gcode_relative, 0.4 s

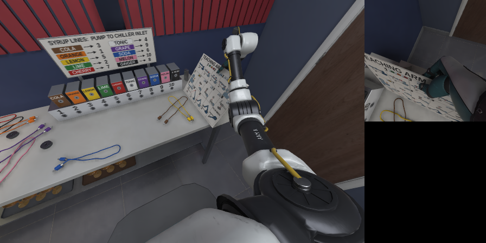R 614 -541 236, 51 44 -74, 7 -88 -48, 0, tips 16 38 124, 22 51 126, 4 51 124, -12 49 121, -27 48 109. Base. Head -25 48. Camera 79 -39 600, 58 -28 -76, -42 -91 1

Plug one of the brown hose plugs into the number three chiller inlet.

G91 G1 X0.0 Y0.0 Z0.0 A0.0 B0.0 C0.0 S22.8
M100 (thumb) -1.1 -28.4 4.4
M100 (index) 0.5 25.7 4.1
M100 (middle) -0.1 17.2 1.1
M100 (ring) -0.4 20.0 1.1
M100 (little) -0.3 18.1 0.0
